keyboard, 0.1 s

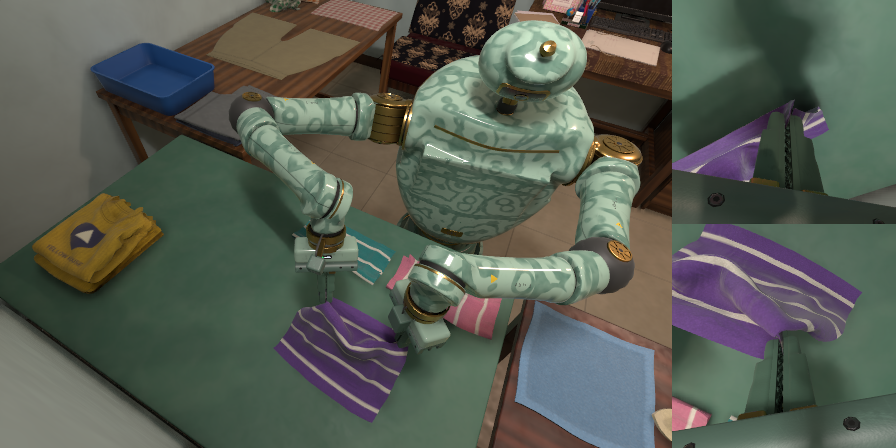R 2 628 345, 2 94 -35, -100 0 -6, 2. L 145 641 265, -9 100 -4, 31 -1 -95, 2. Base. Camera 1541, 3 77 64, 100 -3 0

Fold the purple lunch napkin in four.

R> d7 r11 w2 z2 L> d7 r12 w2 q1 x2
